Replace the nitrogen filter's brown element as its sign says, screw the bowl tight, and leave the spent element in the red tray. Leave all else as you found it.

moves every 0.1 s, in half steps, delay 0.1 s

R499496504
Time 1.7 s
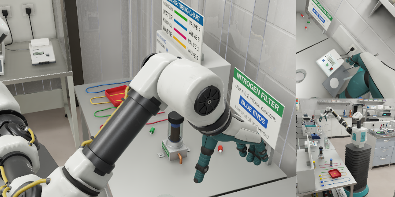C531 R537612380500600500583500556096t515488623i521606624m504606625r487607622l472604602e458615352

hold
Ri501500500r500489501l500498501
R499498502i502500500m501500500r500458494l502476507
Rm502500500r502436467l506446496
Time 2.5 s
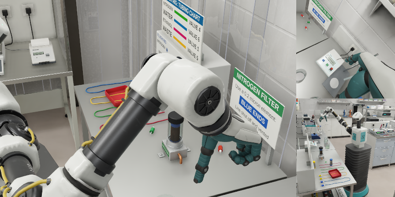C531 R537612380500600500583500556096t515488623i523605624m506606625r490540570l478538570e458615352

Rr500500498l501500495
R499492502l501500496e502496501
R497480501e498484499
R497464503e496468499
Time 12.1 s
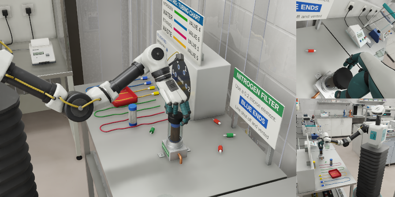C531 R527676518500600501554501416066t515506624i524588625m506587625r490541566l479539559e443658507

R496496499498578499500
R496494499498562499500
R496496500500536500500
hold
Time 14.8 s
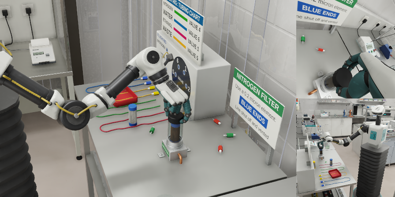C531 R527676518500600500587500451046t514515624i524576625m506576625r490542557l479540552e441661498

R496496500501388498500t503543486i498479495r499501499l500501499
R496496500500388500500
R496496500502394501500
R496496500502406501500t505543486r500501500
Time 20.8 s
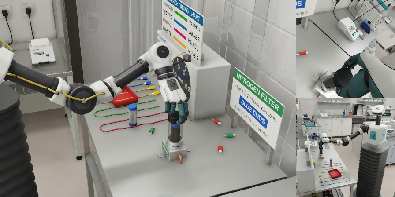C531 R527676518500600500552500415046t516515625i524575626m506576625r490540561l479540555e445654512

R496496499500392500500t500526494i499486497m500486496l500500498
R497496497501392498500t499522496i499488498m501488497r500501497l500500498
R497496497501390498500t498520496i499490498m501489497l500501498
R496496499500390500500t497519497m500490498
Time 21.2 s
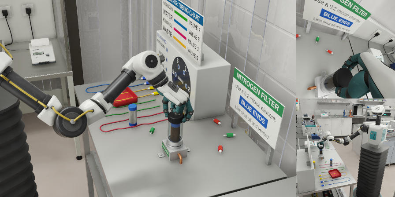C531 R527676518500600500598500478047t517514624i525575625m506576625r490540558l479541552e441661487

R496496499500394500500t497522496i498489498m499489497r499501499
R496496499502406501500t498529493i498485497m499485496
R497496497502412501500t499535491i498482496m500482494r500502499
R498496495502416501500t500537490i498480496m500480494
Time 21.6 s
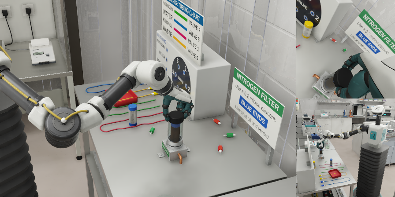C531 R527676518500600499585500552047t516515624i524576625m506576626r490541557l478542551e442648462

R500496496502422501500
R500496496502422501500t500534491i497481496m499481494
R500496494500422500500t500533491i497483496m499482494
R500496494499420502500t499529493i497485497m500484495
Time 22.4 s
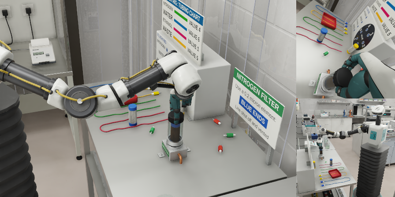C531 R527676518501600500495500600047t517515624i525576626m506577626r490543556l478541551e453640481

Ri498486497
Rt497526494i498485497m500485495
Rt497528494i497484497m499483495
Rt498515498i498492499m500491498
Rt500499500i499500500m500500501
Rt500498500i500502500m500502500
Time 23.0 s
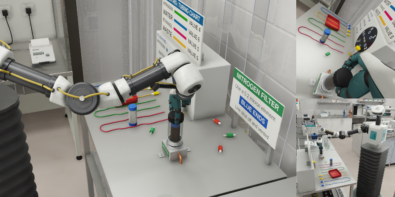C531 R527676518501600500491500600047t517515624i525576626m506577626r490543556l478541551e454638484

R499496497499506502500t500496500i500504500m500504500
R499496497499522502500t499491500i500509500m500509499r500499502l500499501
R499496497500548500500t498493500i499509500m500509499r500497503l500499504
R494496498500566500500t498496500i499506500m500505500r500498506l500499503
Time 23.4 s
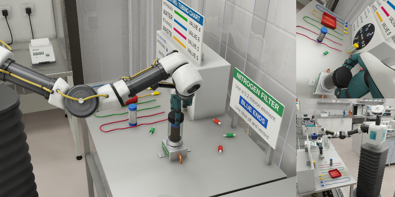C531 R528676517500600499503501600061t517509625i525584626m507584626r490542557l478541552e454639482

R492496499502572501500i499501500m500501500r500499504l501499506
R493494502502576501500t499501500r500500503
R495494502500578500500r500500502
R497496503501580498500r500500502l500500502
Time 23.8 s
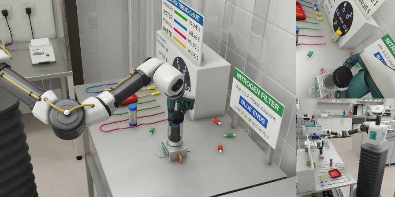C531 R527676517500600499554501584065t515507624i524587626m507587626r491540562l479540558e446642463

R499498504503580499500r500500502
R499498504502582501500r500500502
R499498504500594500500r500500502
R499496502500604500500
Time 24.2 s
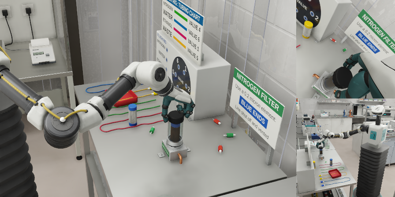C531 R527676517500600500593500537065t515507624i524587626m507587626r491540565l479540559e442647461

R499498502500610500500l500499500
R497498501499612502500
R496498505499612502500
R496498505497610503500
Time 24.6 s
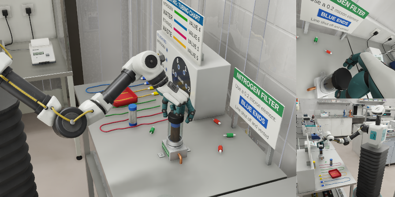C531 R528676517501600501590500457065t515507624i524587626m507587626r491540566l479539559e441661487

R494498504497606503500
R495498502499600502500
R496496500499590502500
R494494500499578502500
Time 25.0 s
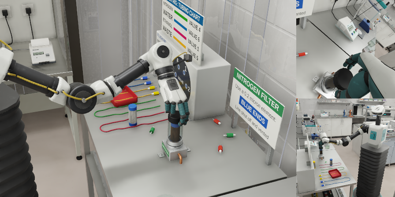C531 R528676517500600501534500406065t515507624i524587626m507587626r491540566l479539559e445654513

R493494502498556499500
R493496502498526499500
R496496500500506500500
hold
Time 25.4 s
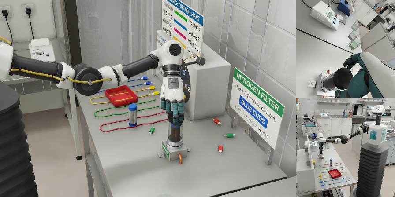C531 R527676518500600499501499400065t515507624i524587626m507587626r491540566l479539559e450642522

hold
Rt500511500i500490500m500488500
Rt500512500
R496496500500498500500t500511500i500490500m500488500
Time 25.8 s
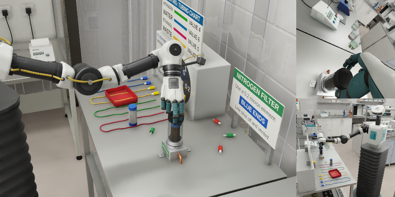C531 R527676518500600500501500400055t515512625i524582626m507581626r491540566l479539559e450641522

Rt500497500i500494500m500499500
Rt500507499i499495499m499495498
R496496499500496500500t501524496i499488498m499487496r499500498l500501498
R496496500500480500500t503540488i498482495m499481493r500500497l501500497
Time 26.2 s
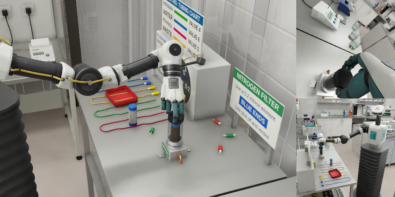C531 R527676517500600500503500400049t515513625i524577626m506577626r491540566l479539559e450642522

R496496500500462500500t503543486i498480495m499480493l501501497
R496496500501440498500t503543485i498478494m500477492r500500497l501501497
R496496499501422498500r500500497
R496496499500410500500t502540487i498478495m500478493l500500498
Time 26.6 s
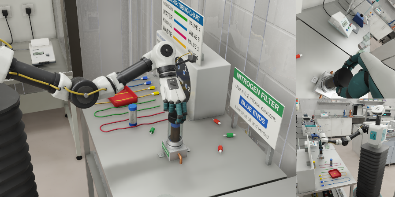C531 R527676518500600500537500407046t516516624i524576625m506577625r490540562l479540555e446651516

R496496499500398500500t501536490i498481496m499481495r500500497l500500498
R497496497500392500500t500530492i498484497m499484496l500500498
R497496497500390500500t499525495i498487498m500486497r500501497l500501498
R497496497500390500500t498521496i499489498m500489497l500501498
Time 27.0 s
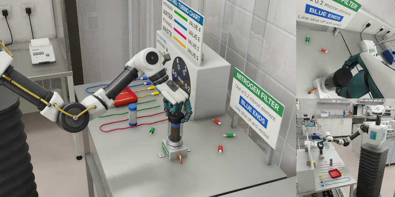C531 R527676518500600500591500459046t517515625i524576625m506576625r490540559l479540553e441662495

R497496497500390500500t497519497i499491499m500490498
R496496499502396501500t497518497r499501499l500501499
R496496499502404501500t498524495i498488498m500488497
R497496497502412501500t499531493i498484497m500484496r499501499
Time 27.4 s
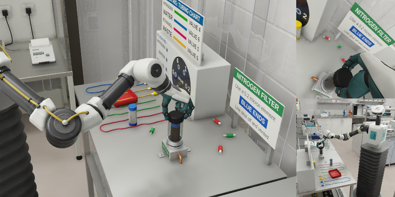C531 R527676518500600499593500537047t516515624i524577626m506577626r490541557l478541551e441652466

R497496497502418501500t500534491i498482496m500482494r500502499
R500496496501420503500t500535490i498481496m499481494
R500496494501422503500t500534491i498482496
R500496494500422500500t500533491
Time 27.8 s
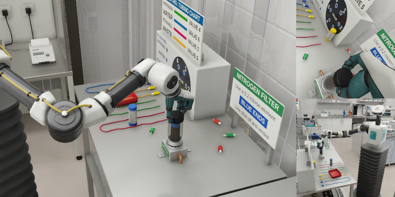C531 R527676518500600500553500585046t516515624i524576626m507577626r490543556l478542551e445642461

R500496494500422500500t500532492i498483497m500482495
R501496496500428500500t499529493i498484497m500483495
R499496497499444502500t498527494i498485497m500484496
R499496497499466502500t497526494i498486497m499485496
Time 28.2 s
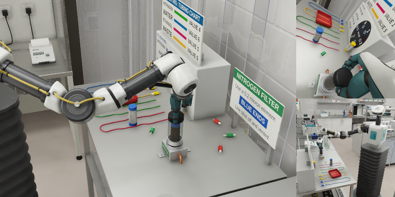C531 R527676518501600500501500600047t517515625i524577626m507577626r490543556l478542551e452641477

Rt497524494m499486496
Rt496524495
Rm500486496
R499496497t497529493i498484497m500484495
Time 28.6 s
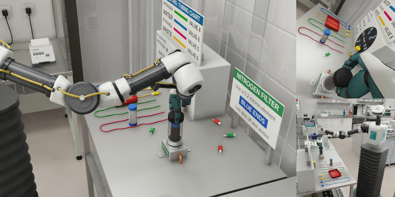C531 R527676518500600500491500600047t517515624i524577626m506577626r490543556l478542551e455638484

Rt498515498i499492499m500492498
Rt501500500i500501500m499500500
Rt500498500i500502500m499502500
R499496497500504500500t500496500i500504500m500504500
R499496497500522500500t499491500i499509500m500509500r500499502l500499501
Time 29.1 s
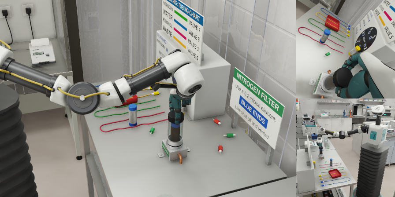C531 R527676518500600500491500600050t517514625i524579626m506579626r490543556l478542551e455638484

R499496497499550502500t499492500i499509500r500500504l500500503
R494496498499566502500t499496500i499506500m500505500r500499505l501498504
R492496499500572500500i500501500r500499503l501498506
R493494502501576498500t499501500i500499500m500499500r500497504
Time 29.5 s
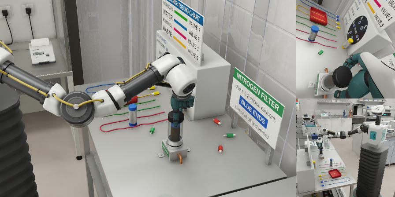C531 R528676517500600499522501598067t516506625i524588626m506587626r490543559l478541554e450642472

R494494504503578499500r500499504l500499504
R496496505502578501500r500499504l500500502
R499498504502580501500i500499500r500500502
R499498502502584501500r500500502
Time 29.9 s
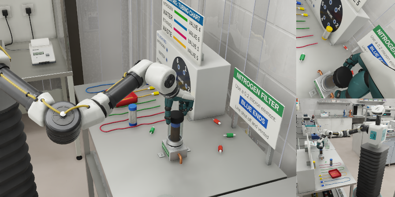C531 R527675517500600500571500570065t515507625i524587626m506587626r490540564l478539559e443642459

R499498502500592500500
R499496502500604500500
R499496504500610500500
R497498503497612501500
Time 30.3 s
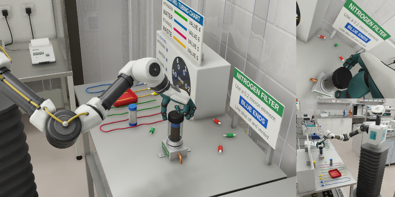C531 R527675517500600501600500508065t515507625i524586626m506587626r490540566l479539559e441656471

R497498503497612503500
R496498505499610504500
R495498502499606502500
R496498500497598501500
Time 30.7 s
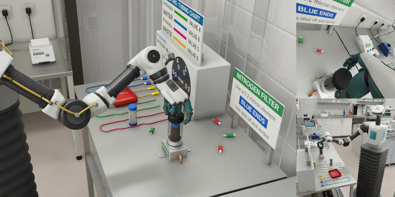C531 R528675517500600501573501431065t515507625i524586626m506587626r490540566l479539559e442660502

R496496500497588501500
R495494502499580502500
R495494502500558500500
R494494500500526500500
